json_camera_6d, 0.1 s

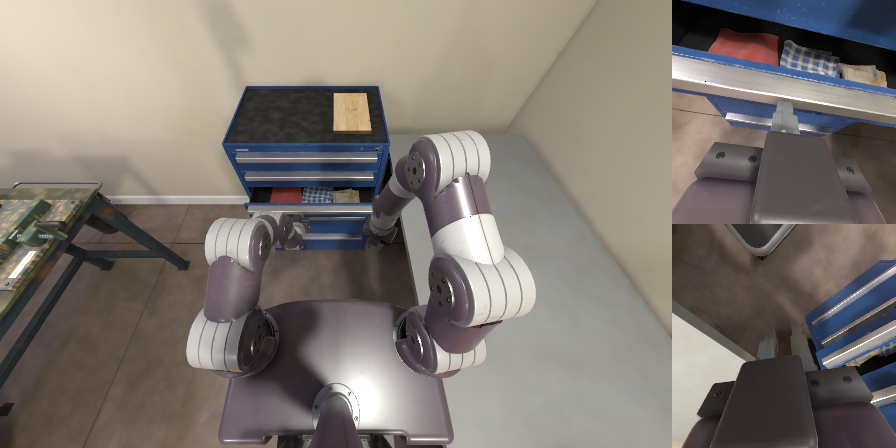R 135 75 777, 0 54 84, -86 -42 27, 22. L -161 -35 1042, 0 -45 89, 100 0 0, 0. Base. Head 0 57. Camera 1554, 0 -54 -84
{"right": {"position": [0.135, 0.075, 0.777], "rotation": [-0.502, 0.728, -0.467, -0.865, -0.422, 0.272], "gripper": 0.022}, "left": {"position": [-0.161, -0.035, 1.042], "rotation": [-0.001, -0.892, -0.452, 1.000, -0.001, 0.000], "gripper": 0.000}, "base": [0.000, 0.000, 0.000], "head": [0.000, 1.000]}

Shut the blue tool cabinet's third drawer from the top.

{"right": {"position": [0.135, 0.075, 0.777], "rotation": [-0.502, 0.728, -0.467, -0.865, -0.422, 0.273], "gripper": 0.022}, "left": {"position": [-0.162, -0.055, 1.055], "rotation": [-0.001, -0.884, -0.467, 1.000, -0.001, 0.000], "gripper": 0.000}, "base": [0.000, 0.000, 0.000], "head": [0.000, 1.000]}
